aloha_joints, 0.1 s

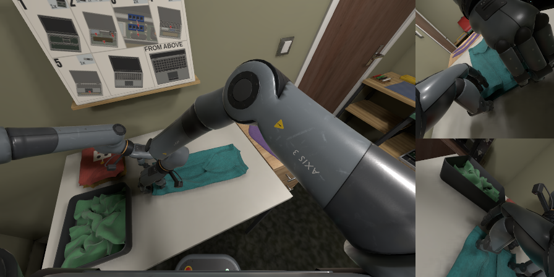R joints 110 -1 -123 76 -158 -15 -96, 395 218 30, 3 7 -100, -23 97 6, 34, tips 17 21 124, 26 72 125, 6 72 125, -15 73 121. L joints 68 76 -97 98 142 -31 -80, 507 246 24, 3 -9 -100, -26 96 -9, 34, tips 17 -22 123, 26 -72 124, 6 -72 125, -15 -72 121. Torso joints 737. Base. Head 0 49. Camera 129 1 639, 66 0 -75, 0 -100 0
[1.183, 1.327, -1.695, 1.717, 2.486, -0.546, -1.399, 0.35, 0.017, -0.022, 0.123, 0.026, -0.072, 0.124, 0.006, -0.072, 0.125, -0.015, -0.072, 0.121, 1.926, -0.025, -2.147, 1.328, -2.766, -0.268, -1.672, 0.36, 0.017, 0.021, 0.124, 0.026, 0.072, 0.125, 0.006, 0.072, 0.125, -0.015, 0.073, 0.121, 0.737, 0.000, 0.000, 0.000, 0.000, 0.849]

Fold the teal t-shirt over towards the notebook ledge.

[1.173, 1.312, -1.697, 1.705, 2.477, -0.536, -1.400, 0.35, 0.017, -0.021, 0.123, 0.026, -0.072, 0.124, 0.006, -0.073, 0.124, -0.015, -0.072, 0.121, 1.923, -0.052, -2.159, 1.310, -2.792, -0.265, -1.636, 0.36, 0.017, 0.021, 0.124, 0.026, 0.072, 0.125, 0.006, 0.072, 0.125, -0.015, 0.073, 0.121, 0.738, 0.000, 0.000, 0.000, 0.001, 0.849]
